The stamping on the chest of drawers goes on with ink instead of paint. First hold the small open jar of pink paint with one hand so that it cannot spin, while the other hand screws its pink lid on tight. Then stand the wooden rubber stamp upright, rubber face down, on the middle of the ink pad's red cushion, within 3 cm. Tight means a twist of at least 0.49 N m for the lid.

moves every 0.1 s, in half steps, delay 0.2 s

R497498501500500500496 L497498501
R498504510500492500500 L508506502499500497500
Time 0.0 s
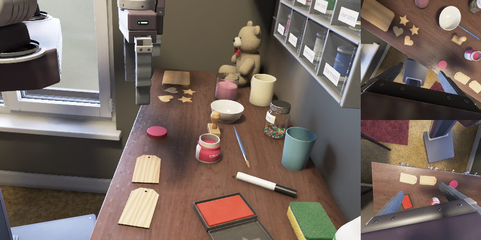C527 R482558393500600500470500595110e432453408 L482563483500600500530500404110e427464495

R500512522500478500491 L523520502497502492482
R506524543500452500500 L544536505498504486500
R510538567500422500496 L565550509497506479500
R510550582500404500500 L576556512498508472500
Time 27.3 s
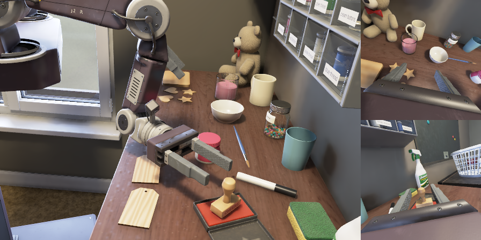C527 R521588377570501429429500430060e483525428 L507584501571571498499499400089e439475503

R481478511
R493492501
hold
hold
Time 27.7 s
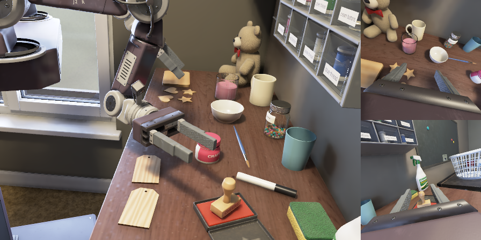C527 R516583380570501429429500430060e482521433 L507584501571571498498499400089e439475503

hold
hold
hold
hold
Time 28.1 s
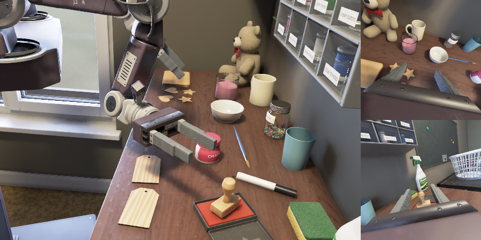C527 R516583380570501428428500430060e482521433 L507584501571571498498499400089e439475503

hold
hold
hold
hold
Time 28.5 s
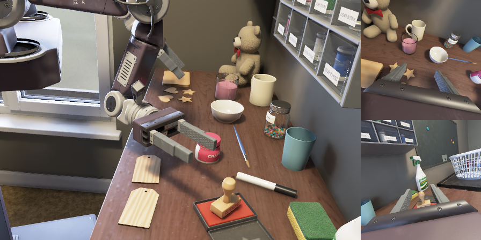C527 R516583380570501428428500430060e482521433 L507584501571571498498499400089e439475503

hold
hold
hold
hold
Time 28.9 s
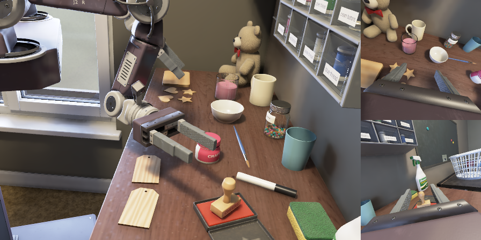C527 R516583380570501428428500430060e482521433 L507584501571571498498499400089e439475503

hold
hold
hold
hold
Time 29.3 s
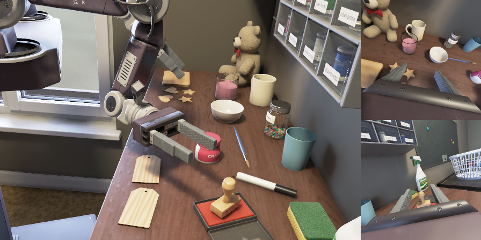C527 R516583380570501428428500430060e482521433 L507584501571571498498499400089e439475503

done
